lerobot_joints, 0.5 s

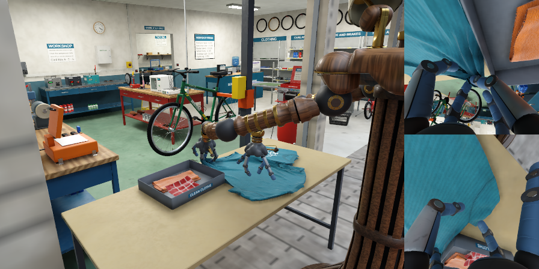R joints 13 73 -101 103 71 -79 13, 524 142 120, -1 9 -100, 17 98 9, 50, tips 0 -35 179, 146 0 158, 0 35 179, -144 0 159. L joints 32 70 -94 65 71 -49 -28, 934 159 102, 42 -25 -87, -33 85 -41, 0, tips 0 8 179, 55 0 179, 0 -12 179, -54 0 179. Torso joints 424. Base. Camera -354 1295 789, 72 -63 -29, -66 -75 -3
{"right_j1.pos": 12.9, "right_j2.pos": 72.7, "right_j3.pos": -100.6, "right_j4.pos": 103.2, "right_j5.pos": 70.9, "right_j6.pos": -78.6, "right_j7.pos": 12.5, "right_grip.pos": 26, "right_thumb_x.pos": 0.0, "right_thumb_y.pos": -35.0, "right_thumb_z.pos": 178.9, "right_index_x.pos": 145.7, "right_index_y.pos": 0.0, "right_index_z.pos": 157.9, "right_middle_x.pos": 0.2, "right_middle_y.pos": 34.7, "right_middle_z.pos": 178.7, "right_ring_x.pos": -144.2, "right_ring_y.pos": 0.1, "right_ring_z.pos": 159.2, "left_j1.pos": 32.1, "left_j2.pos": 70.4, "left_j3.pos": -94.2, "left_j4.pos": 65.1, "left_j5.pos": 70.6, "left_j6.pos": -48.6, "left_j7.pos": -28.1, "left_grip.pos": 0, "left_thumb_x.pos": 0.0, "left_thumb_y.pos": 7.8, "left_thumb_z.pos": 178.7, "left_index_x.pos": 54.8, "left_index_y.pos": 0.0, "left_index_z.pos": 179.0, "left_middle_x.pos": -0.4, "left_middle_y.pos": -12.0, "left_middle_z.pos": 179.1, "left_ring_x.pos": -54.4, "left_ring_y.pos": 0.2, "left_ring_z.pos": 178.9, "t1.pos": 423.5, "forward.pos": 0.0, "left.pos": 0.0, "turn_left.pos": 0.0}

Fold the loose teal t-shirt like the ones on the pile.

{"right_j1.pos": 2.1, "right_j2.pos": 70.8, "right_j3.pos": -102.0, "right_j4.pos": 96.9, "right_j5.pos": 68.5, "right_j6.pos": -78.3, "right_j7.pos": 8.9, "right_grip.pos": 26, "right_thumb_x.pos": 0.0, "right_thumb_y.pos": -35.0, "right_thumb_z.pos": 178.9, "right_index_x.pos": 146.2, "right_index_y.pos": 0.0, "right_index_z.pos": 157.7, "right_middle_x.pos": 0.2, "right_middle_y.pos": 34.4, "right_middle_z.pos": 178.6, "right_ring_x.pos": -147.0, "right_ring_y.pos": 0.1, "right_ring_z.pos": 156.5, "left_j1.pos": 32.1, "left_j2.pos": 70.5, "left_j3.pos": -94.2, "left_j4.pos": 65.1, "left_j5.pos": 70.5, "left_j6.pos": -48.6, "left_j7.pos": -28.0, "left_grip.pos": 0, "left_thumb_x.pos": 0.0, "left_thumb_y.pos": -21.0, "left_thumb_z.pos": 156.6, "left_index_x.pos": 55.3, "left_index_y.pos": 0.0, "left_index_z.pos": 179.5, "left_middle_x.pos": 0.2, "left_middle_y.pos": 29.1, "left_middle_z.pos": 145.1, "left_ring_x.pos": -55.4, "left_ring_y.pos": 0.3, "left_ring_z.pos": 179.6, "t1.pos": 423.4, "forward.pos": 0.0, "left.pos": 0.0, "turn_left.pos": 0.0}
